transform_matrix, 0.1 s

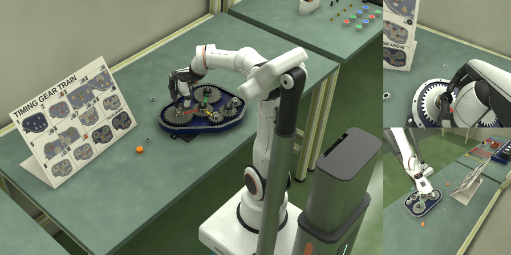R 568 -129 84, -5 19 -98, 93 -34 -12, 13, tips 24 42 155, 25 89 157, 9 64 89, -14 61 80, -31 60 72. Base. Camera -486 934 1322, 51 -54 -67, -73 -68 0
matrix: 0.353 0.934 -0.055 0.568 0.922 -0.338 0.188 -0.129 0.157 -0.117 -0.981 0.084; gripper: 0.013; thumb: 0.024 0.042 0.155; index: 0.025 0.089 0.157; middle: 0.009 0.064 0.089; ring: -0.014 0.061 0.080; little: -0.031 0.060 0.072
base: 0.000 0.000 0.000

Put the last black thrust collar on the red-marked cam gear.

matrix: 0.349 0.937 -0.030 0.569 0.918 -0.335 0.211 -0.128 0.187 -0.101 -0.977 0.080; gripper: 0.000; thumb: 0.025 0.046 0.153; index: 0.025 0.085 0.156; middle: 0.009 0.064 0.090; little: -0.030 0.060 0.073
